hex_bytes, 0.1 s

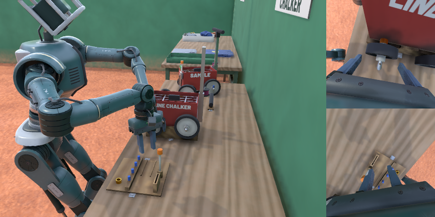R -56 517 874, 6 100 -6, -83 2 -56, 38. L -48 631 1264, 9 87 48, 98 0 -20, 103. Base. Camera 1459, 0 38 92, 100 0 0

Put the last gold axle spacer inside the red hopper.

800800800800800800A8078282F76978F8038D0103800800800
